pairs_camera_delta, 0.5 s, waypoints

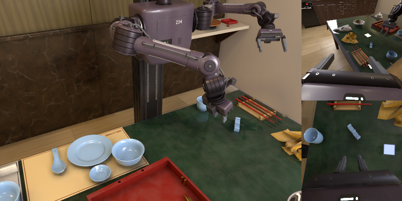R 284 67 1023, 31 60 74, 63 45 -63, 34. L 624 -262 1270, -4 88 -47, -100 -1 8, 110. Base. Camera 695, 0 -85 -53

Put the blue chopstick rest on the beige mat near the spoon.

R: position x=+92 y=-12 z=+44 rotation rx=-1.3 ry=-22.8 rz=-17.0 | L: position x=+0 y=+0 z=+0 rotation rx=-0.1 ry=+0.1 rz=-0.1 | base forward=+0 left=+0 turn_left=+0.0
